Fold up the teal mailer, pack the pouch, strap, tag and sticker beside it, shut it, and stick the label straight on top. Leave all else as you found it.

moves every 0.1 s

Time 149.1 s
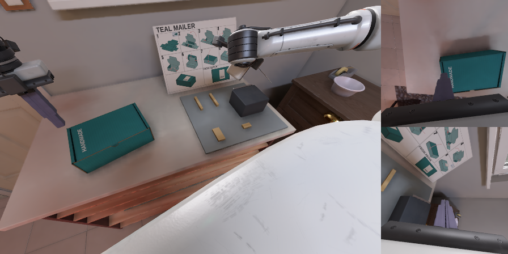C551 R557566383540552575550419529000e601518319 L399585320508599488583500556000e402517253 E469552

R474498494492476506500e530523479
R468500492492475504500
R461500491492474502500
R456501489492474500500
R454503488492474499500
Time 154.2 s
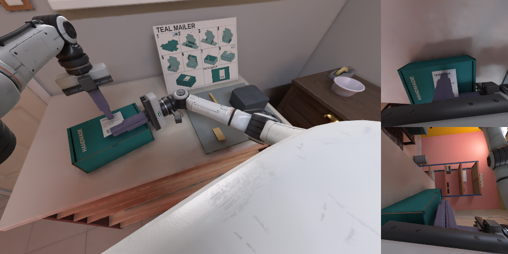C551 R435592318418505444484402515000e555584317 L427596338508599489583500556000e433530271 E469552

L500507500
hold
hold
R501500499500499500510
hold
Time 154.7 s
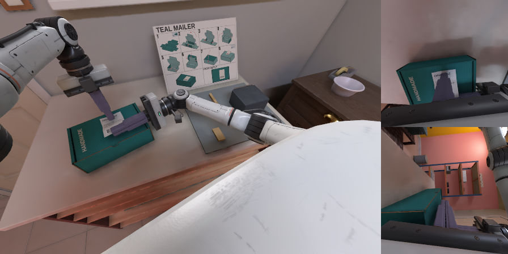C551 R435592318418505443484402515000e555584317 L427597338508599489583499556000e432530271 E469552

R500499499
hold
hold
R500499501
R500498500e499503497
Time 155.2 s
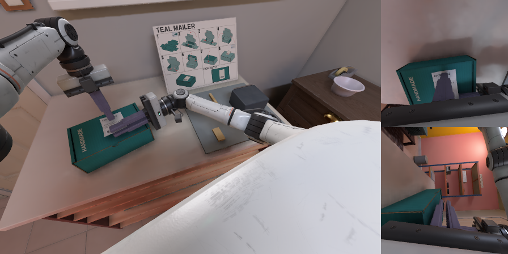C551 R435591318418505443484402515010e555584317 L427597338508599489583499556000e432530271 E469552

R502497496e503506495
R505496490500500500500e509506494
R509495486
R514493484500500500540 L499502500
R522486491500500500540 L499497500e509502502
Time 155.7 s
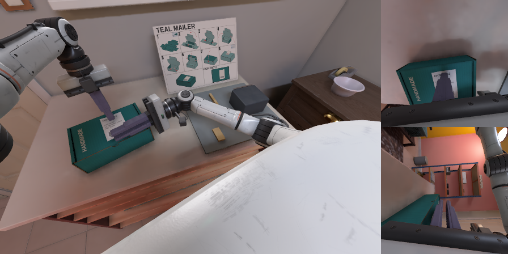C551 R441588312418505443484402514010e561587314 L427597338508599489583499556000e432530271 E469552

R528480500500500500540 L499492500500500501500e500495500
R523485504500499500540 L501493499501500502500e477483491
R513492504500499501531 L503497494503500502500e459476485
R507496504 L504500491503500502500e463480483
R507496504 L506499491504500502500
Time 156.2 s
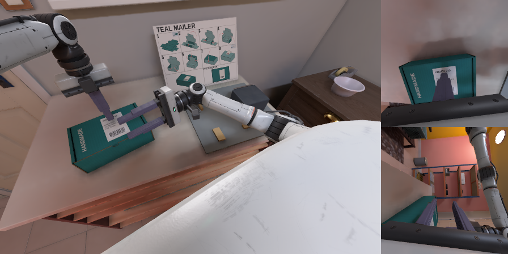C551 R450582314418505443484402514050e571584315 L428594335504600493583501556000e421522266 E469552

R508496505 L507499492504500501500
R508496505 L505499493503500501500
R508497505 L504500493503500502500
R508497504 L505500492503500502500
R514493507e506501497 L505502493502500502500
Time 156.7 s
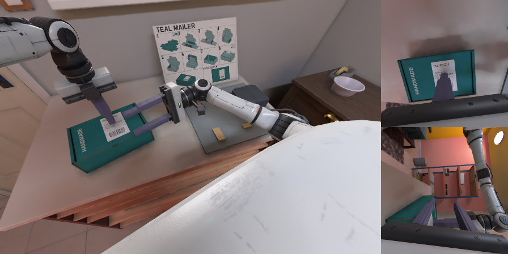C551 R455580316418505443485402514060e573583315 L431594331500600500583500556000e411516260 E469552

R524489515 L504506494501500501500
R532487520e514496498 L503509496
R534485521e513496498 L501509499
R529487518e512495499 L500507500
R522489513e508496500 L500503500
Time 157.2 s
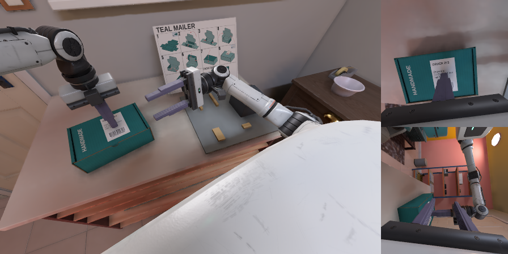C551 R471572327418505443485402514060e580581314 L432597330500600500583500556000e410516259 E469552

R514494509e503499499 L500500499
Re500501499 L501494498
L506491491
L514493480e491485488
L515499478
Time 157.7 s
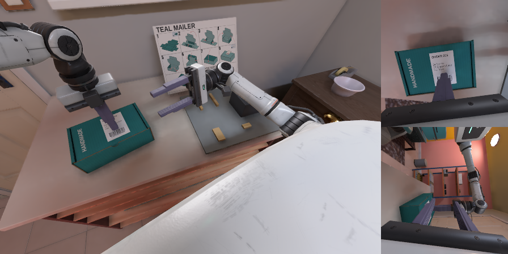C551 R474571328418505443485402514060e581581314 L436595324500600500583500556000e408513257 E469552

L509505486
L503508494
L501509499
L500507500
hold
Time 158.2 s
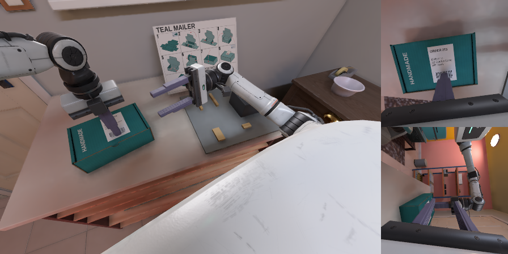C551 R474571328418505443485402514060e581581314 L437598322500600500583500556000e406513256 E469552

L500498500
L500490500
L494479497500500500540
L484473492500500500540
L474475487500500499540e484486480
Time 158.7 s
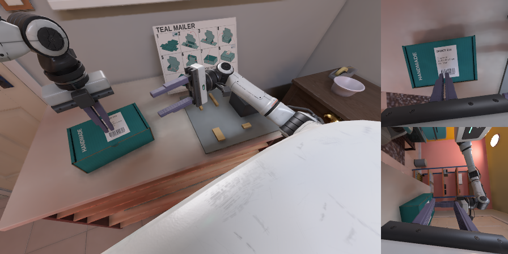C551 R474571328418505443485402514060e581581314 L433588319500600500583500556017e404509252 E469552

L468481484500500499540e481488477
L466484482500500500533e480492476
L465485482e482494476
L465485482e484494476
L465485482
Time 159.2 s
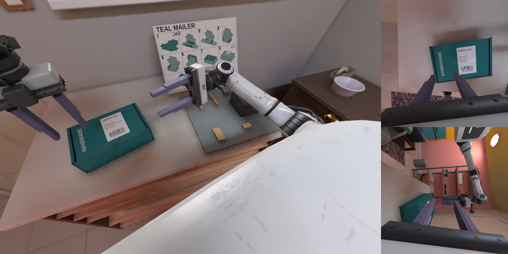C551 R474571328418505443485402514060e581581314 L413579309500600501583499556060e393504238 E469552

L465485483
L465485482
L469487484
L477490488
L486494493
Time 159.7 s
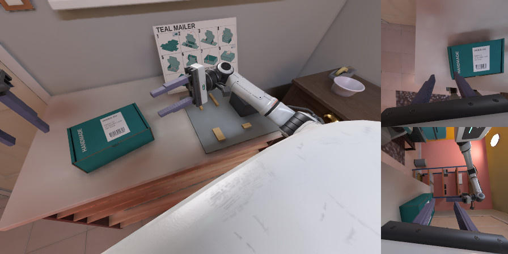C551 R474571328418505443485402514060e581581314 L397572301500600501583499556060e387504227 E469552

L494497498
L499499500
hold
hold
hold
